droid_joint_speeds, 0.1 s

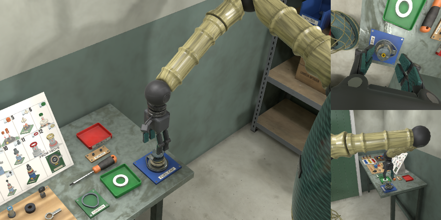R joints 102 55 53 115 84 63 7, 637 -282 129, 0 -1 -100, 80 -60 1, 65. Torso joints 810. Camera 411 780 1201, 14 -75 -64, -98 -21 4

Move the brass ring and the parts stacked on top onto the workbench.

[-0.07, -0.02, -0.04, -0.02, -0.07, -0.07, 0.03, 0.42, 0.001]
